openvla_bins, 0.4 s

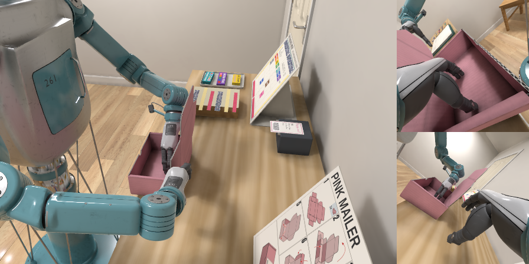R -47 155 797, 11 47 87, 21 -87 45, 80, tips 15 -1 124, 21 94 125, 4 94 125. L -97 100 1059, 0 84 55, 5 -54 84, 80, tips 14 1 124, 21 -94 125, 4 -94 125. Base. Camera 1489, 1 -83 -56

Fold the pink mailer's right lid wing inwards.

128 130 129 128 128 128 214 128 128 128 128 128 128 128 128 128 128 128 128 128 128 128 214 129 128 128 128 128 128 128 127 128 128 128 128
